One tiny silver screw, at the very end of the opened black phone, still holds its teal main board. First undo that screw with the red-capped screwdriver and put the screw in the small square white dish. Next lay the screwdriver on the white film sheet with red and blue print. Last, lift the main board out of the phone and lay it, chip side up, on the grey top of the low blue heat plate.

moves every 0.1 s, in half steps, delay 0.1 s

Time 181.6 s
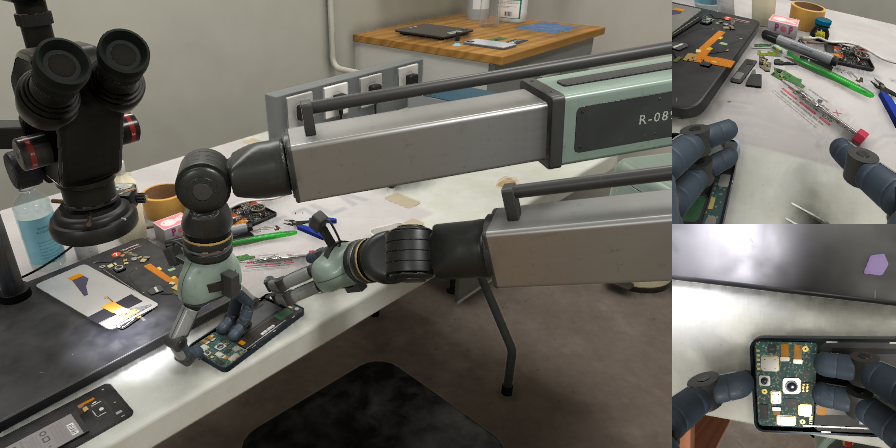C527 R456626405492600499558506581039t500471630i512528631m488526630e486562409 L482618439435546560563489577070t500544644i512457645m488457645e543583393

R505504494
R503506497
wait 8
R500504497500500500500t500505498i500496499m500498500
Rt500502499i500499500m500499500 Lm500495500
Rt500499500i500501500m500501500 L499506499
R501506499t500498500m500501500
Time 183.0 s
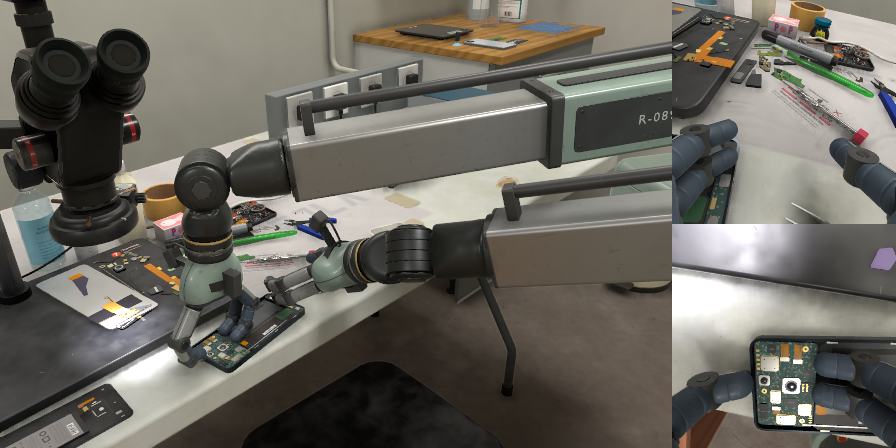C527 R457626404494600497555506583039t500471629i512528630m488526630e485562409 L482618439435546560563489577070t500544644i512457645m488457645e543583393

Ri500501500
Rt500499500 L499508499
Rt500507500m500501501
Rt500507500
Rt500503500
R500504500t500503498i500496499m500497499 L500510500m500494501
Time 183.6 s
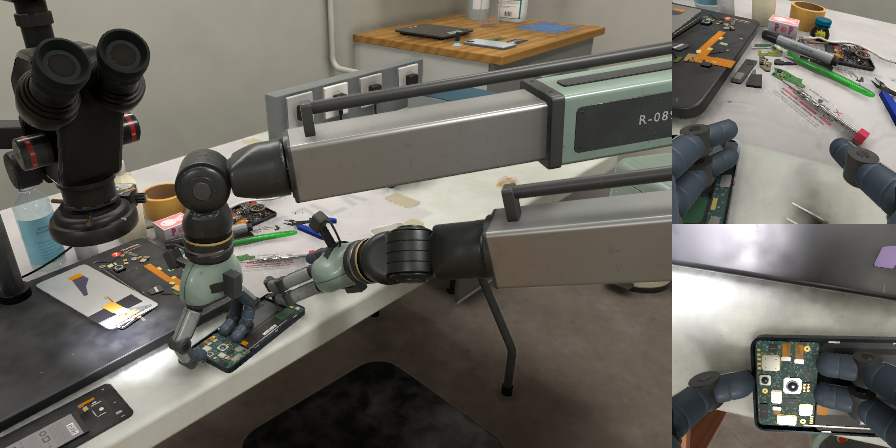C527 R457626404493600497555506583040t500472630i512529630m488528630e486563409 L482618439435546560563489577069t500544644i512457645m488457645e543583393

hold
Rm500497500
Ri500497500
L499510499
Rt500504499
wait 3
R500502500
R500500500503500500500
R499500499504500501500
R499500499506500503500
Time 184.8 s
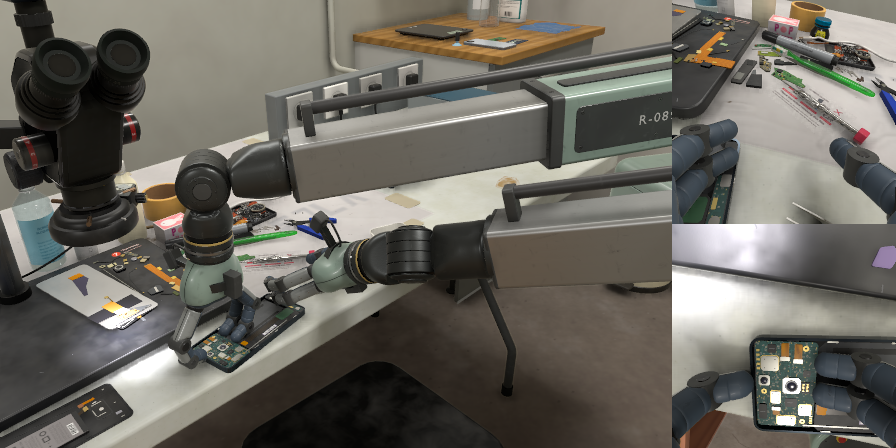C527 R457626404493600498555505583040t500471630i512528630m488527630e486563409 L482618439435546560563490577069t500544644i512457645m488457645e543583393

R499500499507500501500
R500498500507500501500 Lm500493501
R500498500508500500500
R500498500509500502500
R500498500510500501500t500505498i500498499m500498499
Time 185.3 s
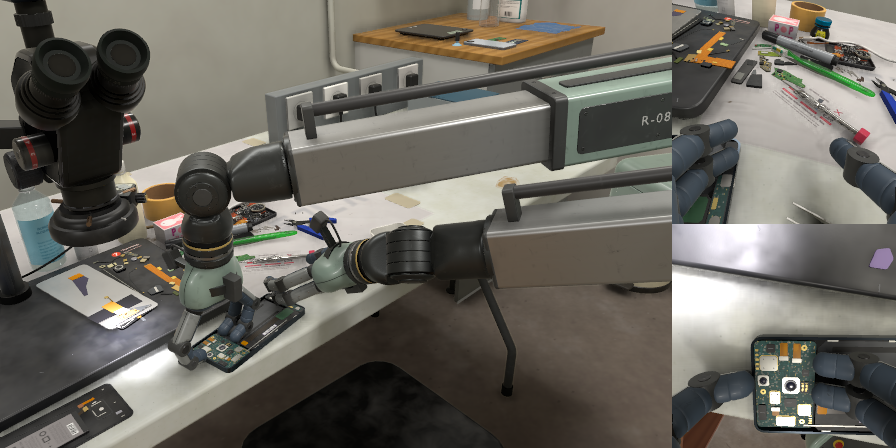C527 R457626404492600503555501584038t500471630i512527631m488526630e486562406 L482618439435546560563490577069t500544644i512457645m488458645e543583393

R500498500509500502500i500497499m500497499
R500498500507500501500t500506498
Rt500507498i500496499m500496499
Rm500495499
Rt500508497i500495498 Lm500492501
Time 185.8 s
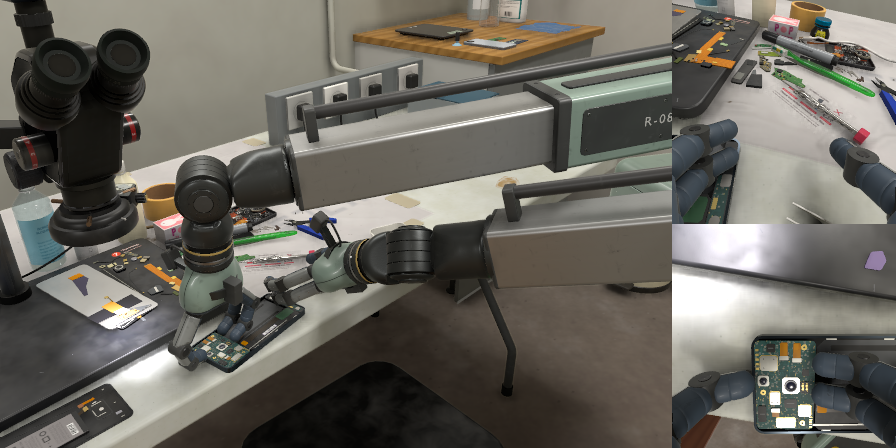C527 R457625404491599508555498584038t500471630i512527631m488526630e487562403 L482618439435546560563490577069t500544644i512457645m488458645e543583393

hold
Rt500509496m500494498
Ri500494498
Rt500510496m500493498
Rt500511496i500493498
Rt500511495i500493497
Rt500512495i500492497m500492497
Lm500492501
Rt500513495m500491497
R500502500499500499500t500513494i500491496
R500502500496500499500t500510495i500493497m500493497
Rt500509496i500495498m500494498
Rt500507497i500496498m500495499 Lm500491500
Rm500496499
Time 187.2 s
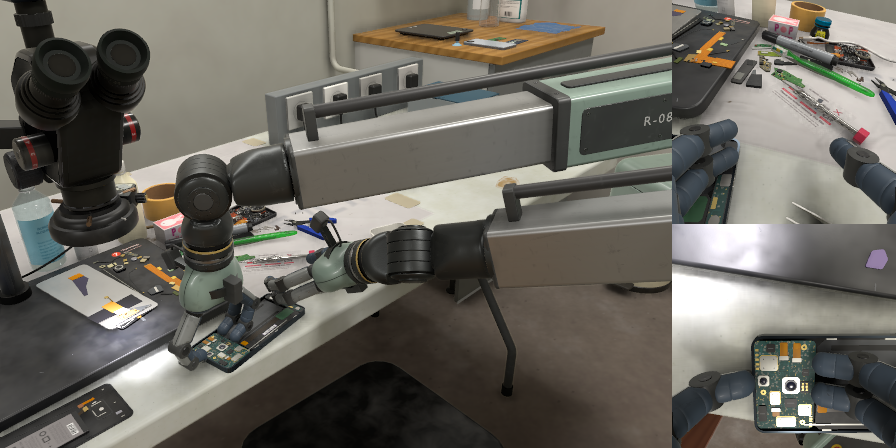C527 R457626404492599507555499583038t500472630i512527631m488526630e486562404 L482618439435546560563490577069t500544644i512457645m488457645e543583393

R500500500 L500500500500500500500
hold
L499500499
Lm500495500
hold
Rt500506498i500497499 L499500499m500498500
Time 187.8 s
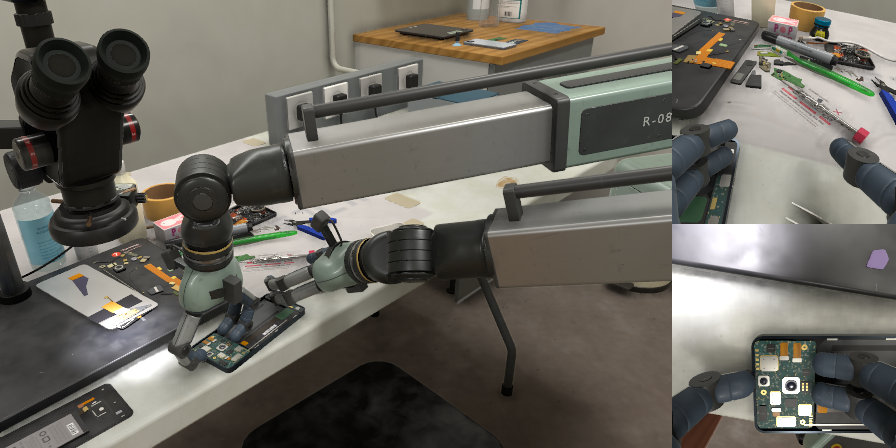C527 R457626404492599507555499583038t500472630i512527631m488526630e486562404 L482618439434546560563491577072t500544644i512457645m488453645e544583393

hold
R500500500497500500500t500505498m500497499 Lm500499500
R499500501493500499500 Lm500500501
R500502503487498499500 Lm500501500
R500502503486498498500i500498499 Lm500501500
R501502501489500498500t500504498 Lm500502500
R500502500491500498500
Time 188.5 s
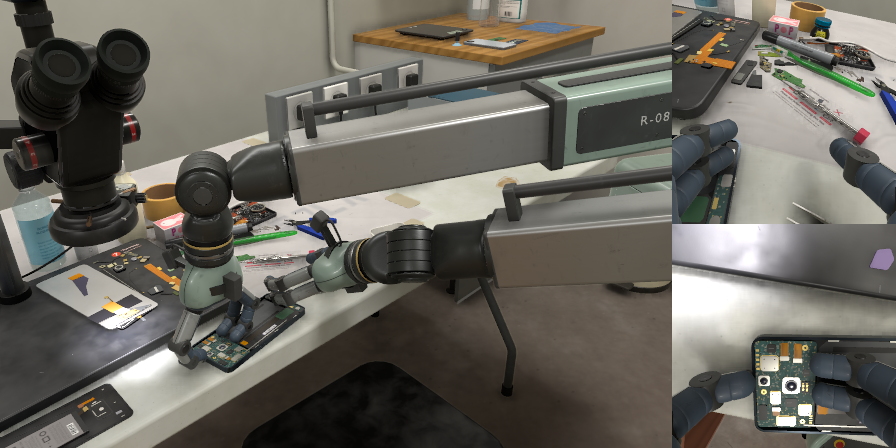C527 R457626404493600500555504584037t500472630i512525629m488526630e486562408 L482618439434546560563490577071t500544644i512457645m488454646e543583393

Lm500503500
hold
Rt500502499m500499500 Lm500504500
Rt500501500m500500501
Rt500498500i500502500m500502500
Rt500496500i500504500m500504500 Lm500503500
hold
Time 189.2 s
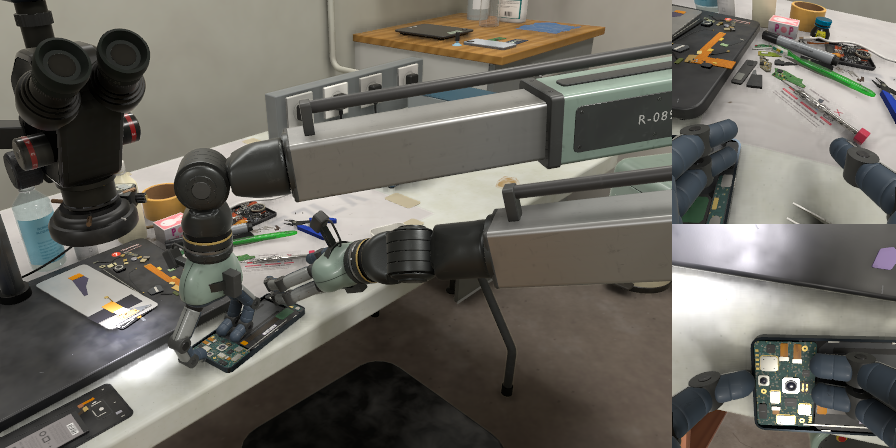C527 R457626404494600497555506583037t500471630i512525629m488526630e485562409 L482618439434546560563490577070t500544644i512457645m488456645e543583393

Lm500503500
Ri500504501m500502500
Ri500504502
R500498500
R500494500i500504502m500501501
R500490500496498502500t500504500i500501503m500497501
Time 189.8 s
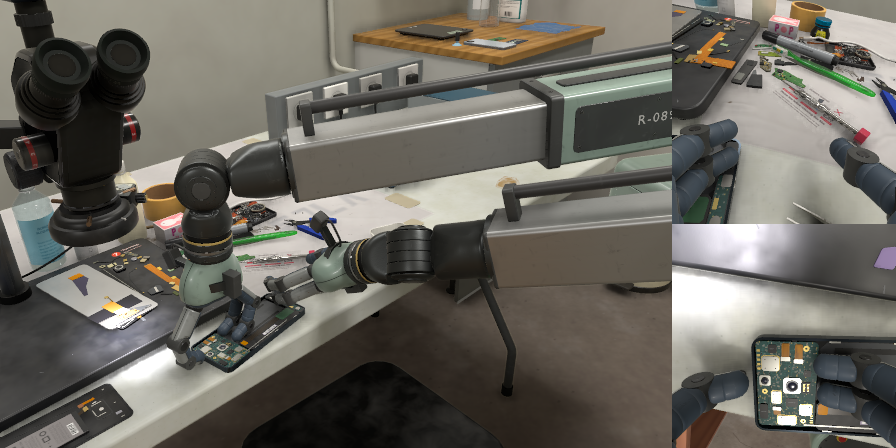C527 R457626404494600497555506584044t500467630i512527628m488530630e485562409 L482618439435546560563490577069t500544644i512457645m488457645e543583393

R501486501489492501500i500499502
R501484501484488499500
R501488501484486499500t500502499i500499500m500499500
R501492499486488501500
hold
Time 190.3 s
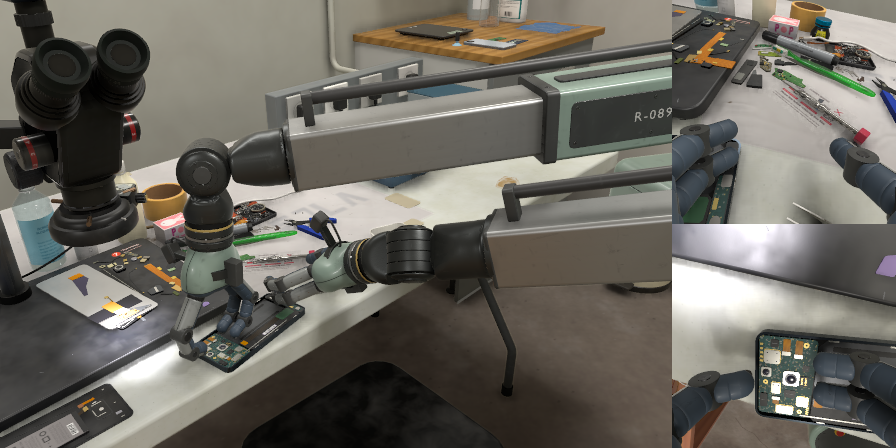C527 R457624404494599488549513586039t500471630i512527631m488527631e486561413 L482618439434546560563490577069t500544644i512457645m488457645e543583393

hold
Lm500501500
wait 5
R501500499
hold
hold
hold
R500500500 Lm500500499
R497504500500502500500
R497506500
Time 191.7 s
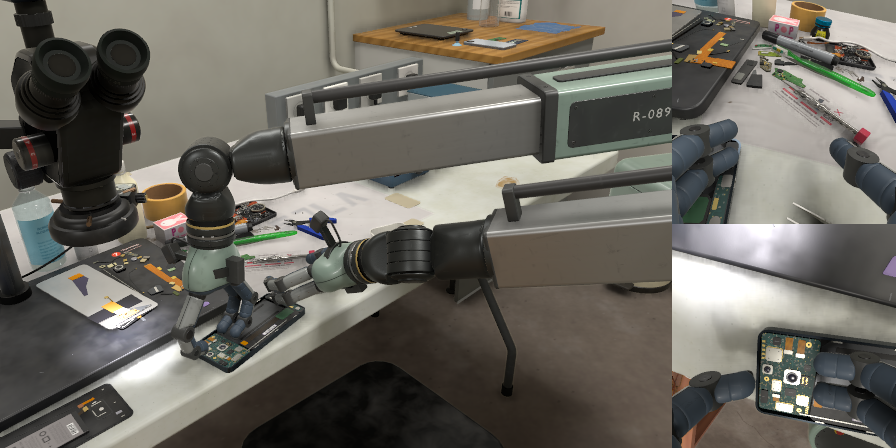C527 R457624404494599485547516587039t500472629i512528631m488527631e486561415 L482618439435546560563490577069t500544644i512457645m488457645e543583393

R500506500
Lm500500501
R501502499
R501502499
Ri500500501
R501502499
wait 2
R501498499t500496500i500505501m500504500
R501496499i500506501
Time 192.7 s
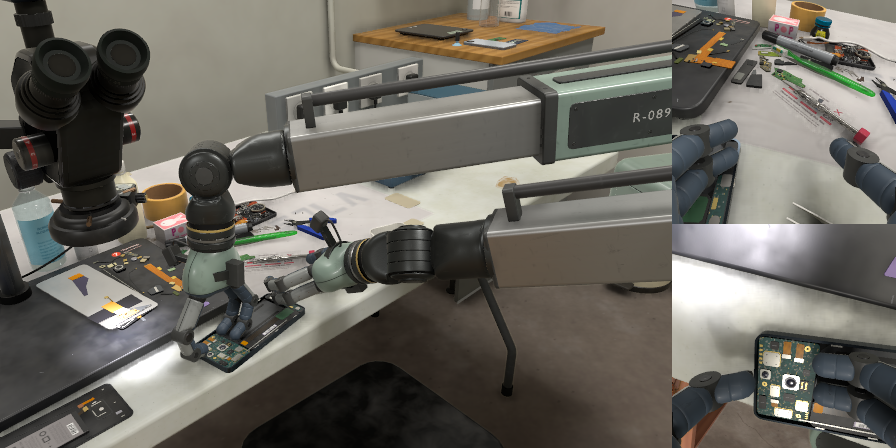C527 R457625404494599485548516586038t500472629i512527630m488527631e486562415 L482618439435546560563490577069t500544644i512457645m488457645e544583393

Ri500507501m500503500
R500496500i500506501
R499498501501502499500i500502501
R497500500504506498500i500499500
R497502500507514498500 Lm500499500
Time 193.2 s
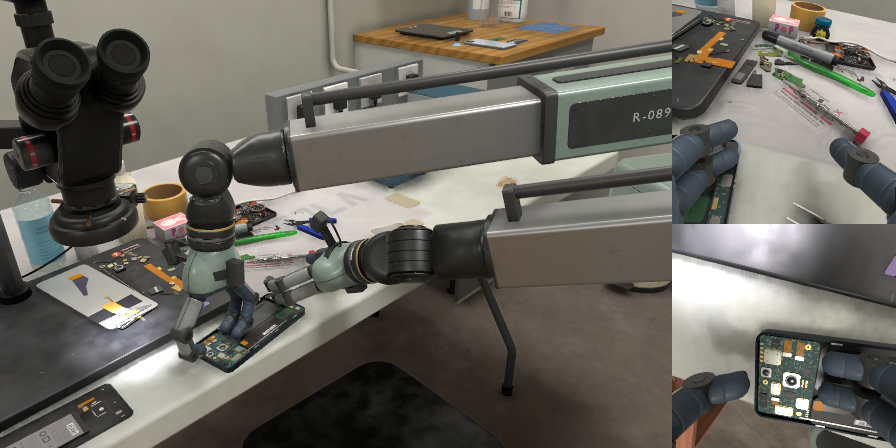C527 R457625404494599485548516586047t500468629i512533631m488531631e486562415 L482618439435546560563490577069t500544644i512457645m488458645e544583393

R497504500510520501500 Lm500499501
R499506501513524501500i500499500
R499506501513524501500
R497504500510520501500 L500502500
R499504499507514501500 Lm500499500
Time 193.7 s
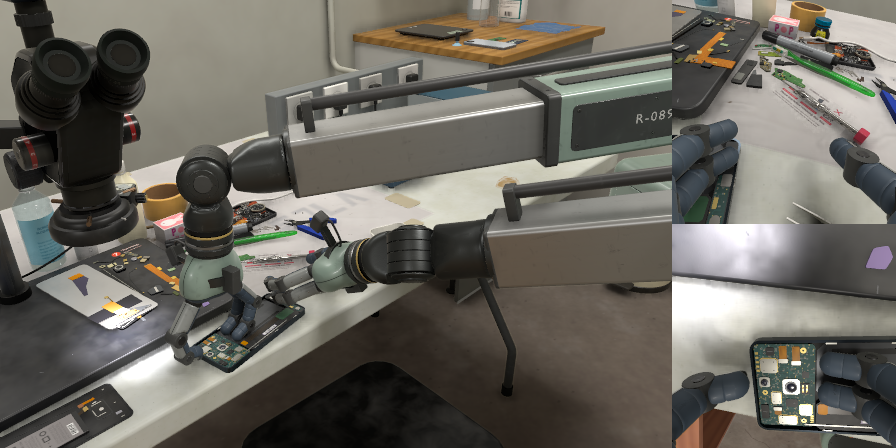C527 R456626405493600494560509580046t500468629i512531631m488531631e486562411 L482618439434546560563490577069t500544644i512457645m488457646e544583393

L500504500
Rt500507501i500495500m500495501 L500506500
L500508500
Rt500506500i500495500 L500508500
Rt500500499i500495500m500501500 L500510500
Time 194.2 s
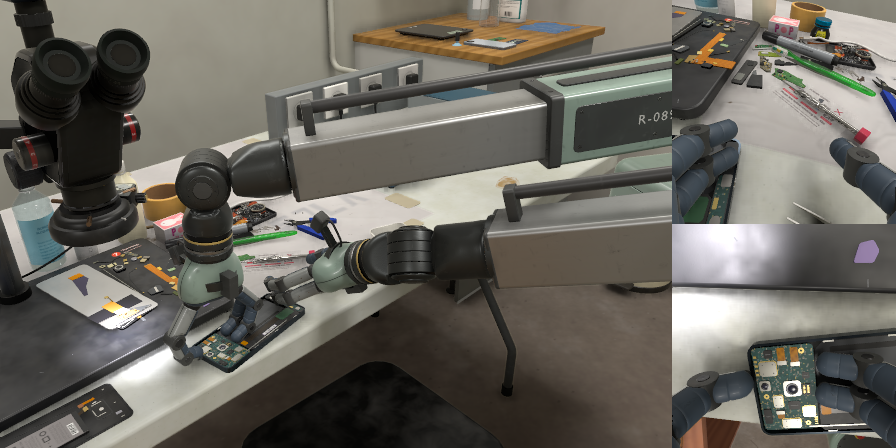C527 R456626405492600497565507576040t500471630i512528631m488528630e486562409 L482618439434546560563491577069t500544644i512457645m488458645e544583393

R499502501i500499500m500499500 Lm500498500
Rt500503498i500498499m500497499 L500510500
hold
L500510500
Rt500504499 Lm500497500
Ri500498500m500497500
Rt500505498i500497499
Rt500506498m500496499 Lm500496501
R500500500i500496499m500495499
R500498500503500500500
R500498500506500500500
R499498499507502501500t500507497
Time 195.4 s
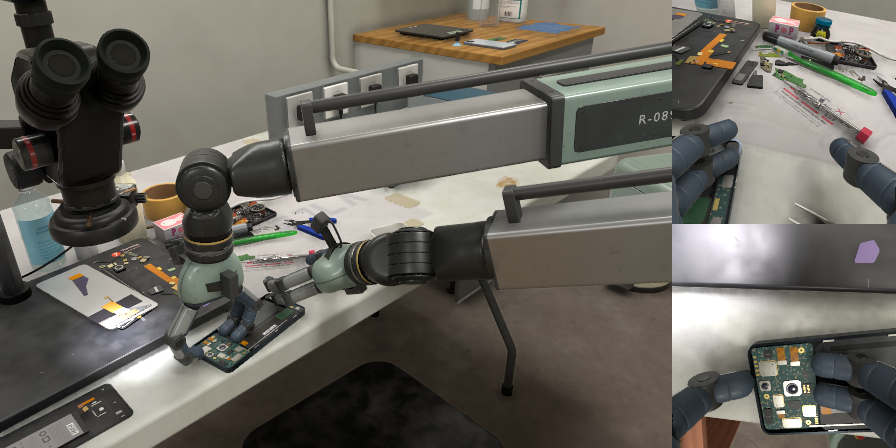C527 R456626405492600498564506576038t500471630i512525630m488527630e486562409 L481619439434546559563492577069t500544644i512457645m488458645e544583393

R499498499509502502500i500496498m500495499 Lm500495501
R499498499510502501500t500508497i500496498
R500496500511500502500i500495498m500494499
R500496500511500502500t500509497i500496499m500493499
R500496500513502504500i500497499m500492497 Lm500494501
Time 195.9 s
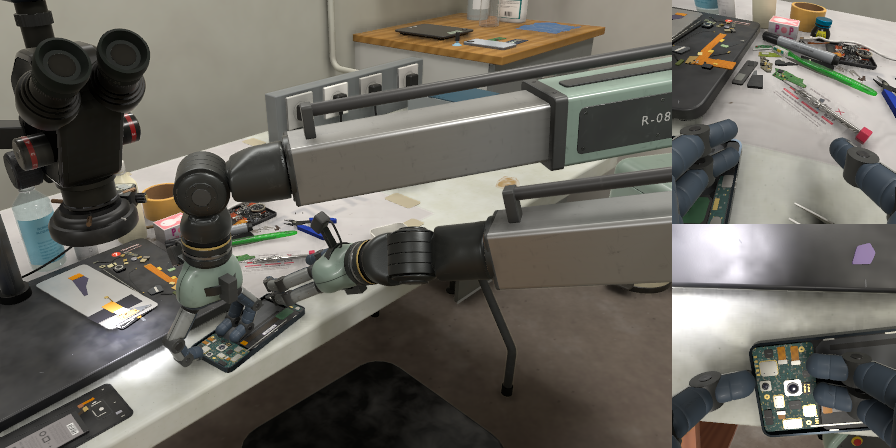C527 R456626405491600504565502576036t500472630i512522629m488528631e486562406 L481619439434546559563492577069t500544644i512457645m488458645e544583393

R500496500514502502500t500510496i500497499m500491497
R500496500514502502500t500511495i500497499m500490496
R500496500514502505500i500497499m500489496
R501496501510502504500t500511495
R501498501506502503500 Lm500493501
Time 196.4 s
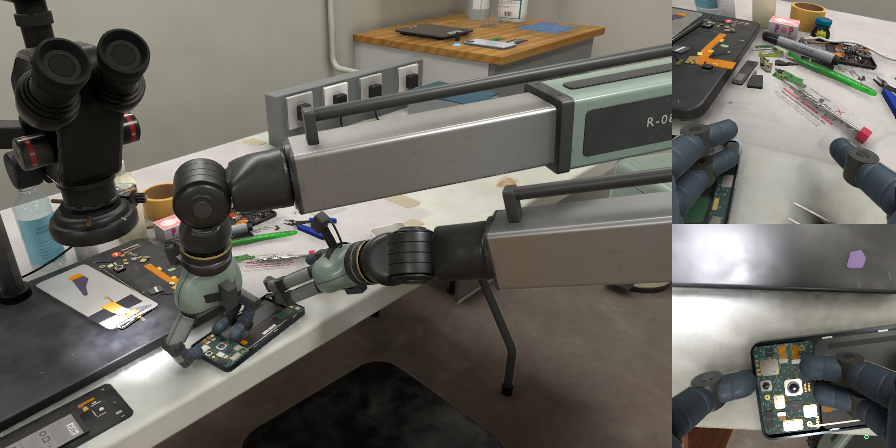C527 R456625405489598515565496576033t500473630i512518628m488528631e487562400 L481619439434546559563492577069t500544644i512457645m488458645e544583393

Ri500499500
hold
R500500500500500500500 L500500500500500500500
hold
Lm500493501
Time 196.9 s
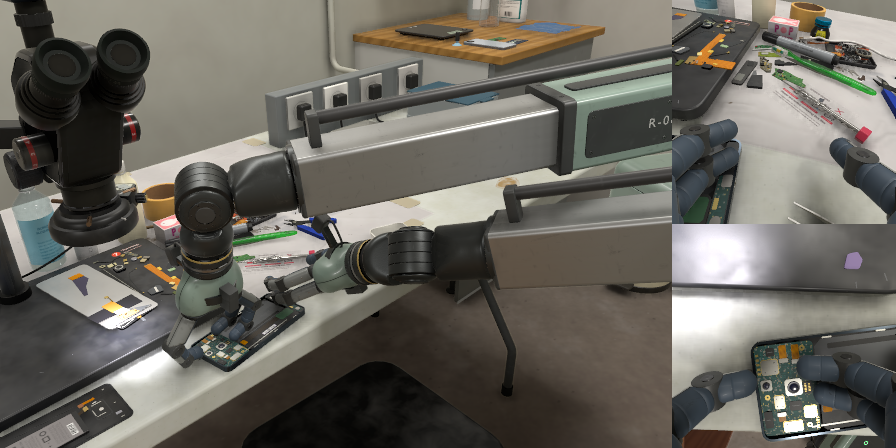C527 R456625405488598517565494576032t500473630i512516628m488528631e488562399 L482619439434546559564493577069t500544644i512457645m488457645e544583393

Lm500494501
hold
Rt500508496m500491496 L499500499
Rt500503499m500496499 Lm500496500
Rt500499500i500501500m500501500 Lm500497500
Rt500497500i500503500m500503500
Rt500495500i500505500m500505500 Lm500498499
Rt500496500i500506501m500503500 Lm500499499
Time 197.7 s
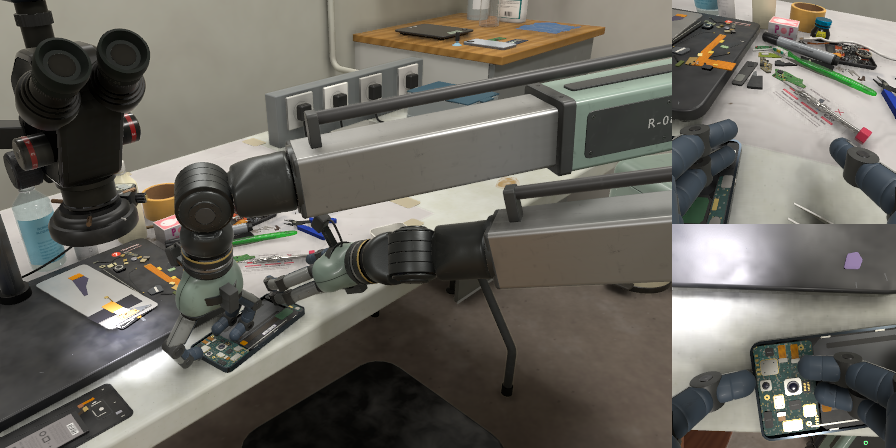C527 R456625405488598517565494576035t500471631i512518628m488529631e488562399 L481618439434546559563492577071t500544644i512457645m488455646e544583393

Rt500499500i500508502m500499500
Rt500501499i500507502
Ri500506502 Lm500500499
Rm500499499 Lm500501500
Rm500499499
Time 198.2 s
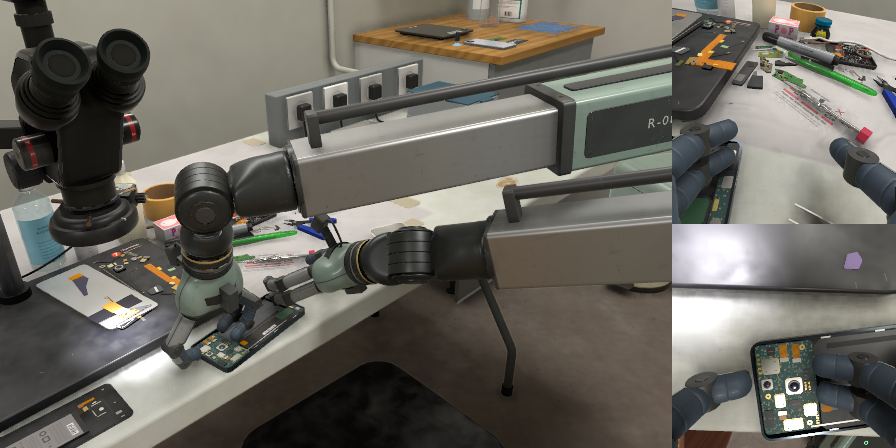C527 R456625405488598517565495576041t500470630i512527630m488529631e488562399 L481618439434546559563492577071t500544644i512457645m488455645e544583393

hold
Lm500502500
R500500500
hold
Lm500502500
R500500500t500498500i500504500m500503500 Lm500503500
R501502501
Rt500498500i500503500 Lm500503501
hold
R501498501 Lm500503501
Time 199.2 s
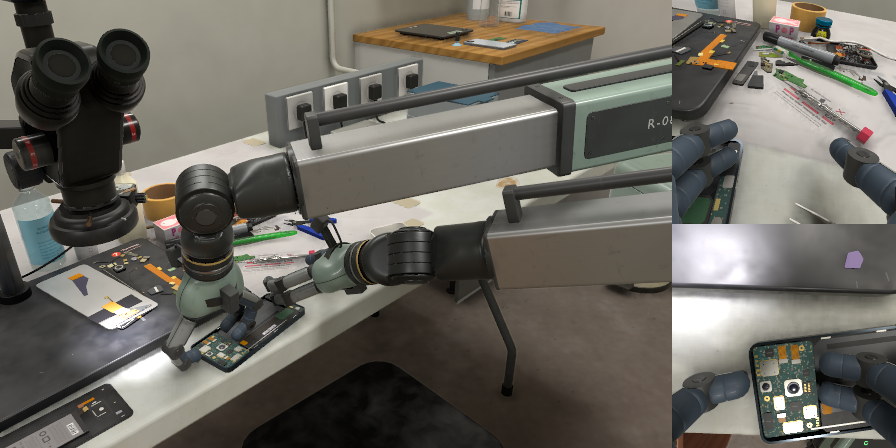C527 R456626405488598517565495576046t500468630i512531630m488531630e488563399 L481618439434546559563492577070t500544644i512457645m488456645e544583393

R503494503494500500500
R502490504487500499500
R502486504480496498500
R502486504474490496500t500503500i500496500m500496500 Lm500502500
R503488500471482496500
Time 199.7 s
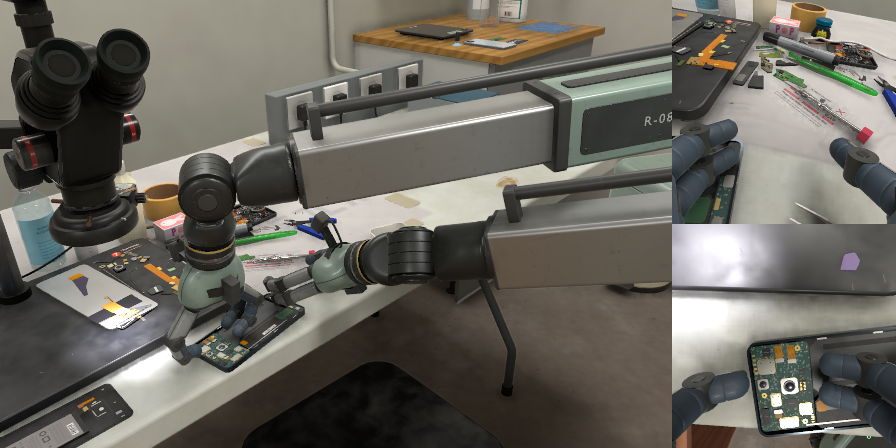C527 R456624406489599509564500577046t500468630i512531630m488531630e488561403 L481618439434546559563492577069t500544644i512457645m488457646e544583393

R503492497473478494500t500502500i500499500m500499500
R501496496476476494500t500504499i500499500m500499500 Lm500502499
R501496496478476494500t500501500i500499500m500499500
R503498497484482497500t500503499i500497499m500497499
R503498497489488498500t500505499i500495499m500495499 Lm500501500
